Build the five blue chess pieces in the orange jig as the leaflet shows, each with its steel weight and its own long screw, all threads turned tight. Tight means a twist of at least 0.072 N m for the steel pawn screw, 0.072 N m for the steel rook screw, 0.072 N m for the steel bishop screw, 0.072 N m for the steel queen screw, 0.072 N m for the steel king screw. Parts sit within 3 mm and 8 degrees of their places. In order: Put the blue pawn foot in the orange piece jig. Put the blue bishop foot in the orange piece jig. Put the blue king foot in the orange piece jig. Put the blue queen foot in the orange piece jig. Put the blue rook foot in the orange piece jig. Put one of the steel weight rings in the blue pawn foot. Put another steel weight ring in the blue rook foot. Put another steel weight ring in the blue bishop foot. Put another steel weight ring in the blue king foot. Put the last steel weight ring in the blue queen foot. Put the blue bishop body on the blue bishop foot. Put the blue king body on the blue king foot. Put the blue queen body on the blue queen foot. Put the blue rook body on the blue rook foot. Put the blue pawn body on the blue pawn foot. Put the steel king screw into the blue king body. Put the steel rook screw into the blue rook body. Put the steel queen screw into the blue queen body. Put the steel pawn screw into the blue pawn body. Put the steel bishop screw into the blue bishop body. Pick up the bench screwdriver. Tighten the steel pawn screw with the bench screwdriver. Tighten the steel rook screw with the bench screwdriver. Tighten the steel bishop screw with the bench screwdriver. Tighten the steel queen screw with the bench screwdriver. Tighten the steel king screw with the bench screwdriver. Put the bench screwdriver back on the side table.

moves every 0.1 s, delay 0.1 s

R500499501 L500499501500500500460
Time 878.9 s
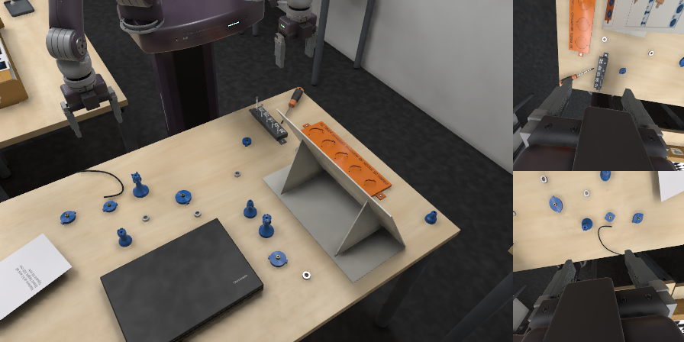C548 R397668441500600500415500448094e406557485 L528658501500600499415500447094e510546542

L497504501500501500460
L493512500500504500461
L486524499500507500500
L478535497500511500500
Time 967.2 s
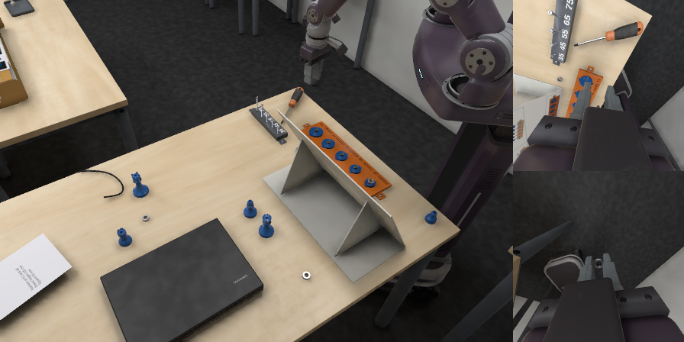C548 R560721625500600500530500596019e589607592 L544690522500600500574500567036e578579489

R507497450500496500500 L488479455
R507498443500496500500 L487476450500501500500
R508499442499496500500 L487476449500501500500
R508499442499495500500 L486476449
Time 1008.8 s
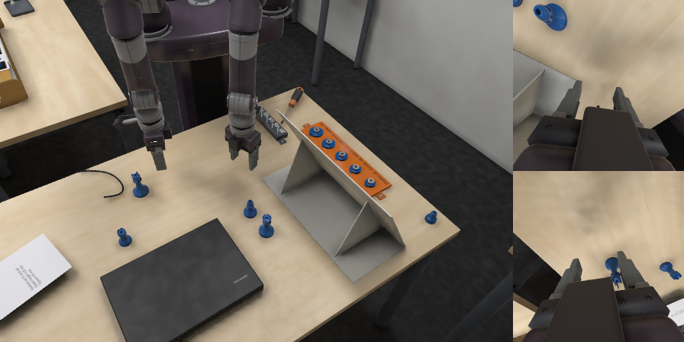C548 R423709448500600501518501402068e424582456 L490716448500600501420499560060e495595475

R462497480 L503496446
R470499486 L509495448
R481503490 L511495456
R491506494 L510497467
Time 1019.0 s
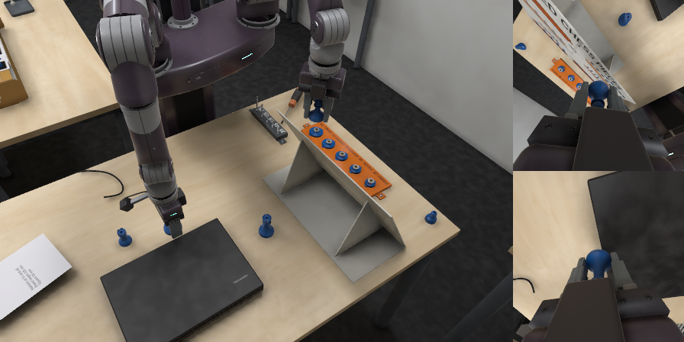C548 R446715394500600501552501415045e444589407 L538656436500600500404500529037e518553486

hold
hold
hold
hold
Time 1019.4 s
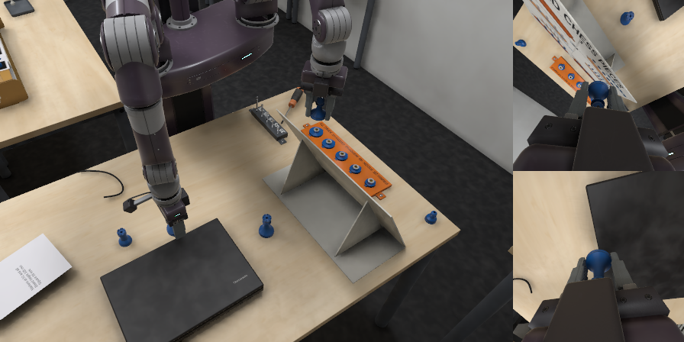C548 R446715394500600500553500415045e444589407 L538656437500600500404500529037e518553486

hold
hold
hold
hold
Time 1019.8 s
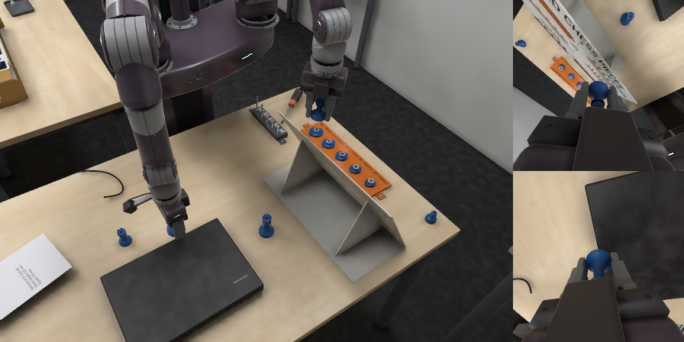C548 R446715394500600501553501415045e443589407 L538656436500600500404500529037e518553486

hold
hold
L504506505500501500500
L508515510500502500500
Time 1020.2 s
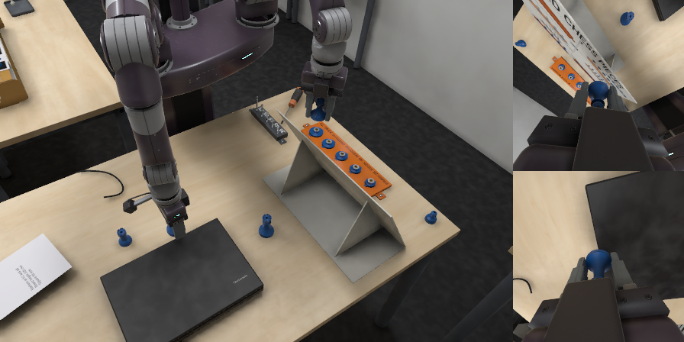C548 R446715394500600501553501415045e443589407 L538657437500600500404500530037e518553486

L513527517500504500500
L518536522500505500500
L521541525499506500500
L521541526499506500500
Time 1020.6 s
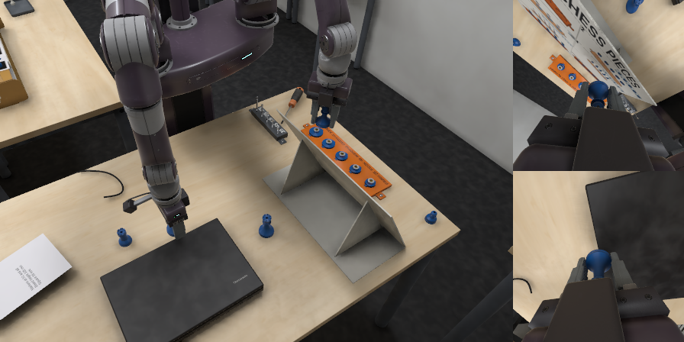C548 R446715394500600501553500415045e443589407 L546671445499600500407499536037e525558483

L521541526500506500500
L521543526500506499500
L521543525499506499500
L521542525499506499500
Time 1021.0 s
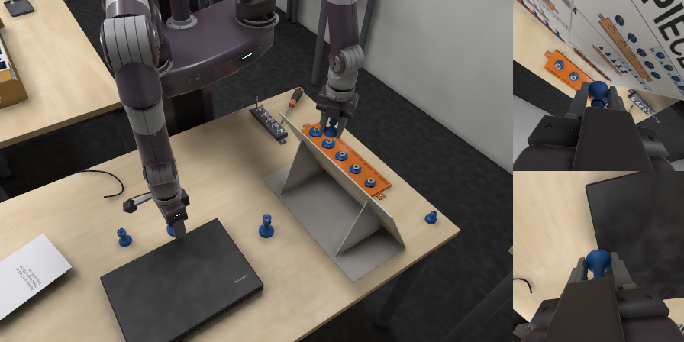C548 R446715394500600500553500415045e443589407 L554689455499600500410499544037e536568480

L522541525500505499500
L522542526500505499500
L522542525499506500500
L521542525499506500500
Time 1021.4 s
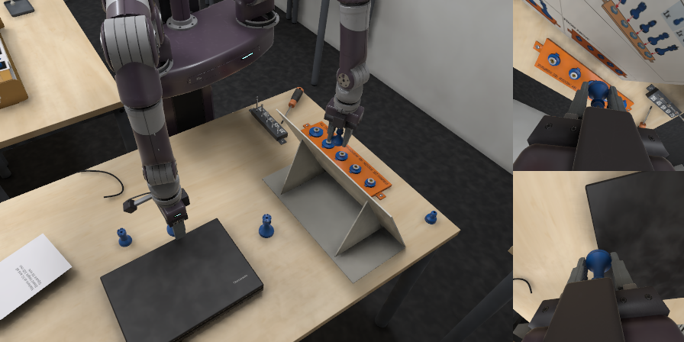C548 R446715394500600500553500415045e443589407 L563707465499600500414499551037e549583480

L520538523500506499500
L517534520500505499500
L511525513
L505516507499501499500
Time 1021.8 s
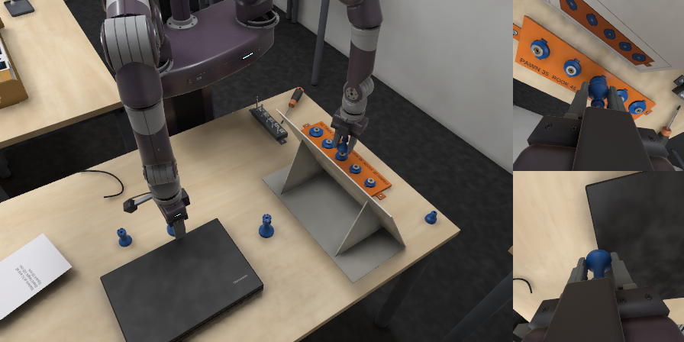C548 R446715394500600500553500415045e443589407 L570722473499600500418499557037e558596483

L502508502
L500502501
hold
hold
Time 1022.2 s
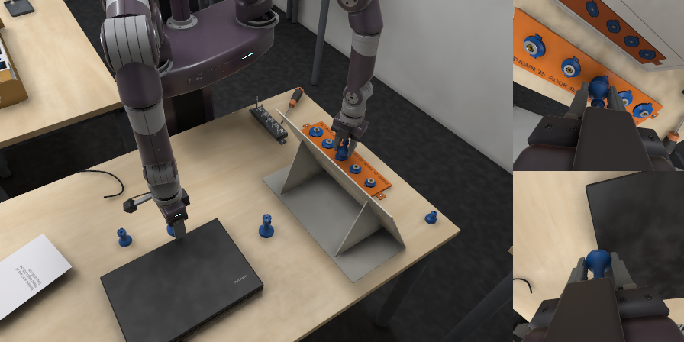C548 R446715394500600500553501415045e443589407 L571724474500600500418500557037e558597483

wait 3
L499504503
L499508505
L500510505
L501509503
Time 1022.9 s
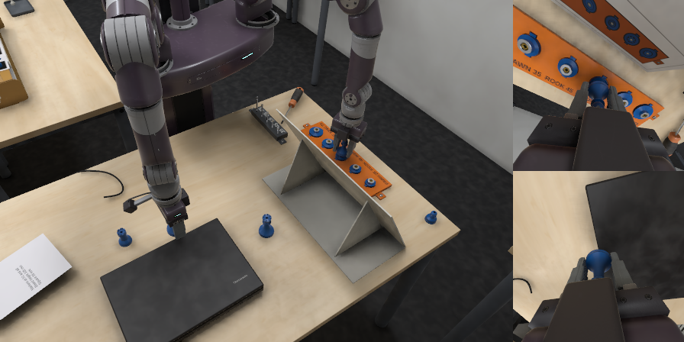C548 R446715394500600500553500415045e443589407 L570727475500600500418500557037e559600483

L500508501
L500506500
L500503501
hold
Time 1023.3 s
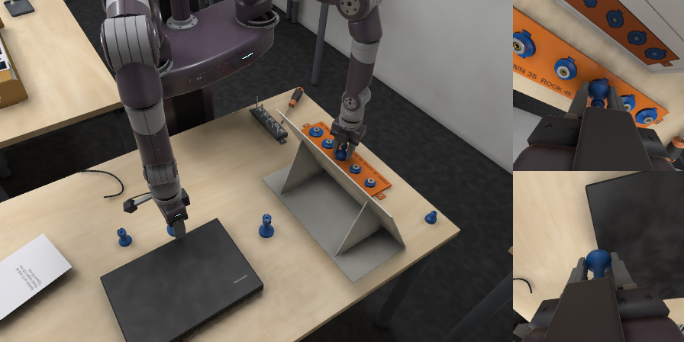C548 R446715394500600500553500415045e443589407 L571730475500600500418500557037e560603483

L499499501
hold
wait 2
L500500501500500500511
hold
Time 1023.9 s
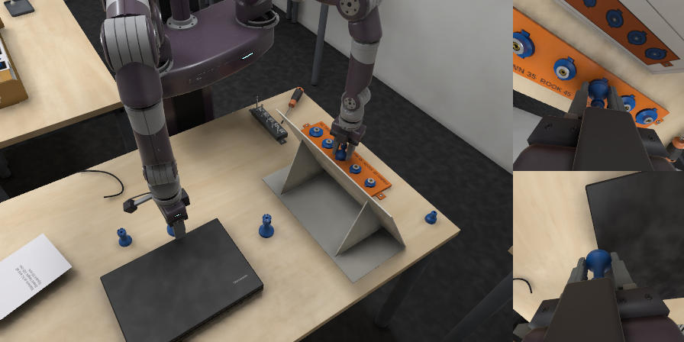C548 R446715394500600500553500415045e443589407 L571730475500600500418500557048e560603483

hold
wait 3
R504499509 L499489501
R510500520 L499477501
R517501534 L500465502
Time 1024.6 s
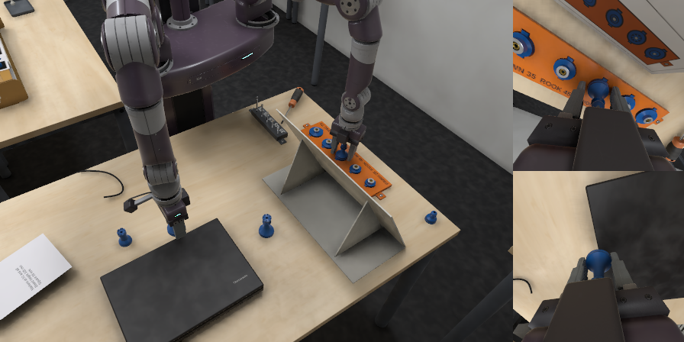C548 R447715396500600500553500415045e446589408 L570727475500600500418500557048e559599483

R523501545 L501459506
R525501551e536500518 L502466517e496478507
R527501552 L503476530
R527501553 L505485544
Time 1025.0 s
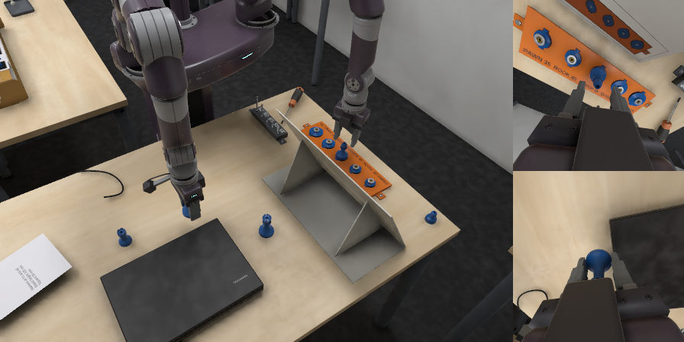C548 R457716414499600500553500415045e460589416 L571713479500600500418500557048e559585490

R526501552 L507489552
R526501553 L507491558
R526501552 L507491559
R527501552 L507490558
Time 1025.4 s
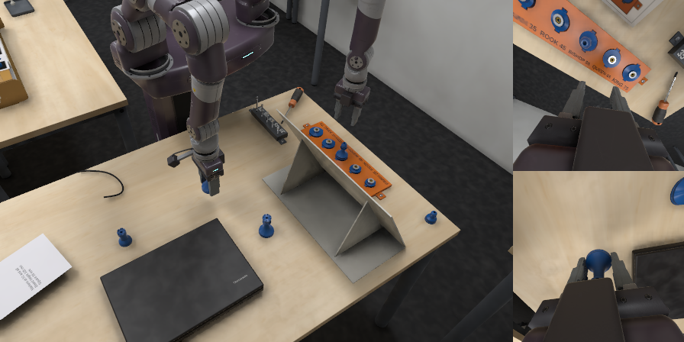C548 R469717436499600499552500415045e479591433 L574708501500600500418501557048e566581507

R528502550 L508490556
R529502549501500499500 L508490556
R531502547 L509489557e497491551
R534501545 L509488557e494492550
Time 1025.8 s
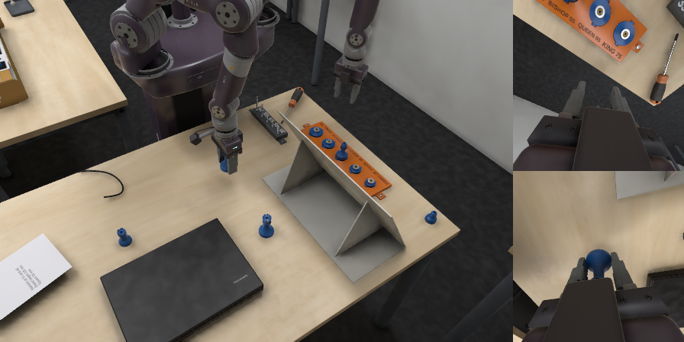C548 R481718457499600499552499415045e491591458 L576705525500600499418500557048e568577528

R537501543 L509489556e493493548
R541501540 L510489553e493494544
R543502537 L509490548e492495538
R545502535 L506493536e493496528
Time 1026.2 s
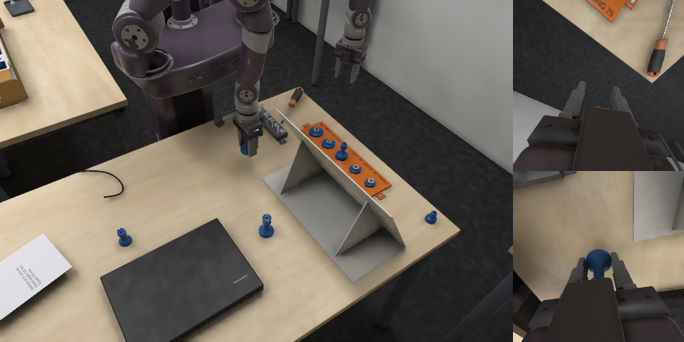C548 R498719474500600500552500415045e495592476 L580701548500600500418500557048e566574547

R546502533 L503495523e496498517
R548501532 L501497511e498499508
R549501531 Le499501503
R550501530
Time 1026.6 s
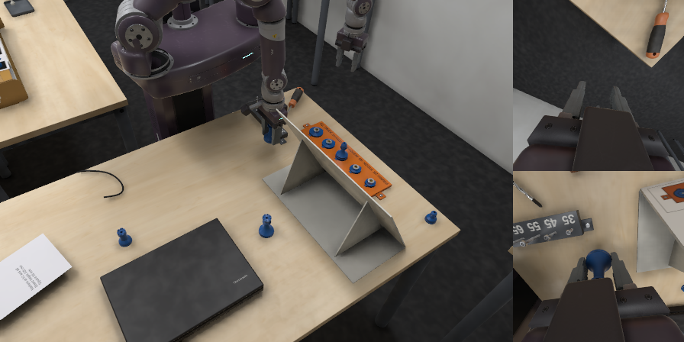C548 R517720488499600500552500415045e498596486 L581700557500600500418500557048e564574551

R550501529 L499499500
R551501526
R551501522
R546501518500500499500
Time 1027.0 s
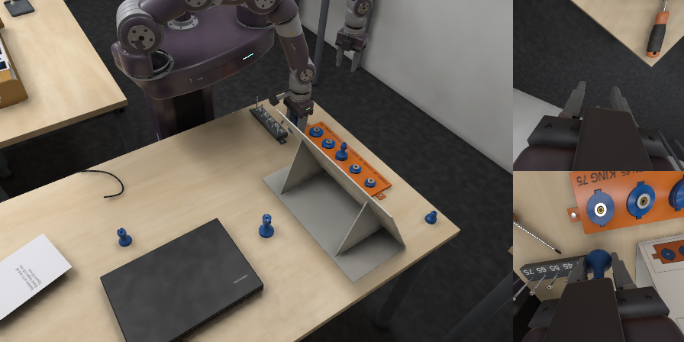C548 R538721499499600500553500415045e502606491 L581700557500600500418500557048e564574551

R537501513
R524504507
R512506503
hold
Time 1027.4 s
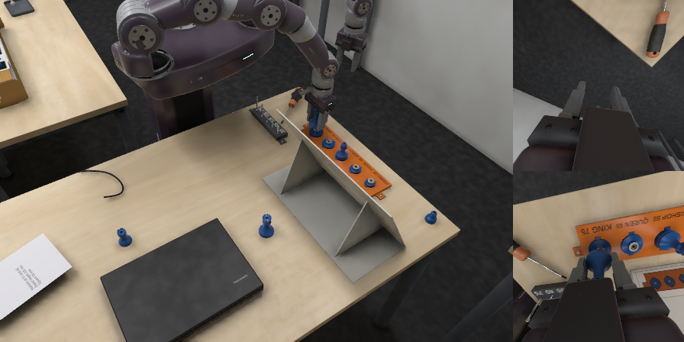C548 R552722504499600500553500415045e504616492 L581700557500600500418500557048e564574551

R500501500
hold
hold
hold
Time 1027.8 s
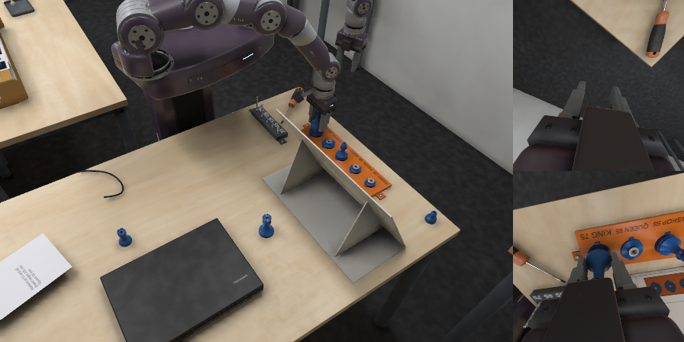C548 R553723504500600500553500415045e504617492 L581700557500600500418500557048e564574551

hold
R498499499 L498499499
hold
R498499499 L498499499
hold
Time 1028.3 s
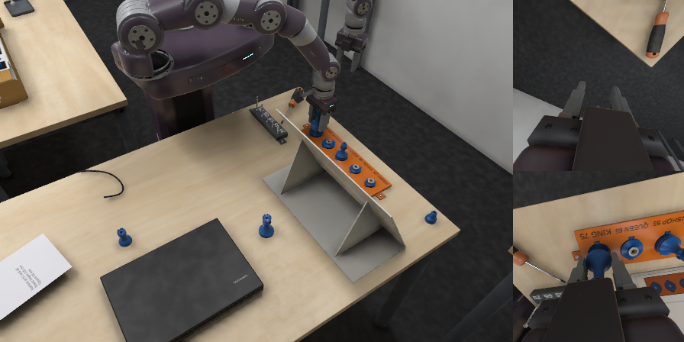C548 R552723504500600500553500415045e504617492 L581700556500600500418500557048e564574551

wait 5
R499503499
R498507498
R498509498
R498508499
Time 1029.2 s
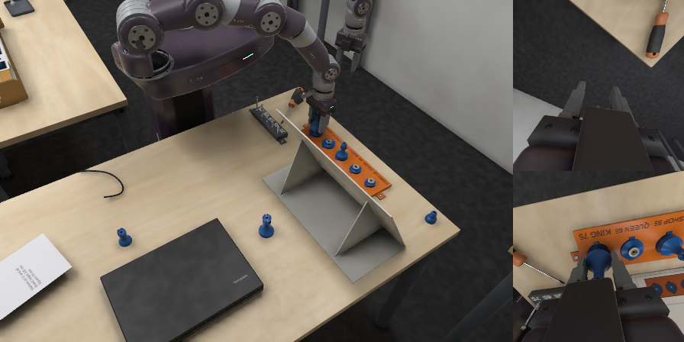C548 R552725503500600500553500415045e504619491 L581700556500600500418500557048e564574551

R498507500
R499506500
hold
hold
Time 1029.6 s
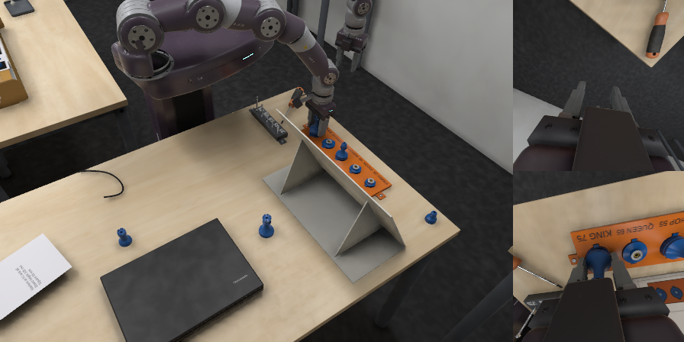C548 R552729503500600500553500415045e504622491 L581700556500600500418500557048e564574551

hold
hold
R499499500500500500511
hold
hold
